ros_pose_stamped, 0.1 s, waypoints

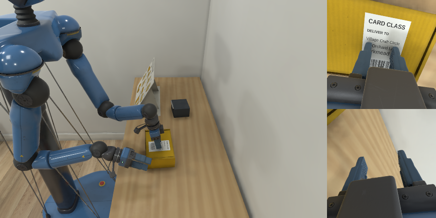R 472 -231 138, 94 -12 -32, 29 -25 93, 59. L 526 -48 86, 18 1 -98, 5 -100 0, 36. Base. Camera 525 -872 903, 3 81 -58, 100 -3 0
right_pose: {position: {x: 0.4716, y: -0.2312, z: 0.1379}, orientation: {x: 0.664, y: 0.469, z: 0.429, w: 0.394}}
right_gripper: {position: 0.0594}
left_pose: {position: {x: 0.5259, y: -0.0484, z: 0.0865}, orientation: {x: -0.995, y: -0.026, z: -0.092, w: 0.002}}
left_gripper: {position: 0.0365}
base: {forward: 0.0000, left: 0.0000, turn_left: 0.000}

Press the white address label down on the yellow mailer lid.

right_pose: {position: {x: 0.4721, y: -0.2325, z: 0.1390}, orientation: {x: 0.662, y: 0.470, z: 0.430, w: 0.394}}
right_gripper: {position: 0.0593}
left_pose: {position: {x: 0.4907, y: -0.0523, z: 0.0965}, orientation: {x: -0.996, y: -0.027, z: -0.085, w: 0.003}}
base: {forward: -0.0003, left: 0.0000, turn_left: 0.000}
